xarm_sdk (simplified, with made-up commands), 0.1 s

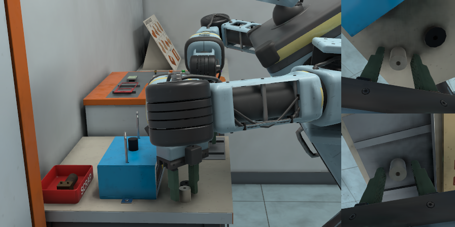R 336 -196 828, 0 1 -100, 100 0 0, 43. L 371 139 822, 0 0 -100, -71 -71 0, 44. Base. Camera 291 1144 1290, 10 -96 -27, -100 -9 -4
right.set_servo_cartesian([335.6, -196.4, 828.4, 180.0, -0.4, 90.1])
right.set_gripper_position(333)
left.set_servo_cartesian([371.4, 139.1, 822.2, 179.9, 0.0, -44.8])
left.set_gripper_position(340)
base.move(0.0, 0.0, 0.0)

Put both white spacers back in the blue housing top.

right.set_servo_cartesian([335.5, -196.1, 825.4, 179.9, -0.5, 90.1])
left.set_servo_cartesian([371.3, 139.1, 818.2, 179.9, -0.1, -44.8])
base.move(0.1, 0.0, 0.0)
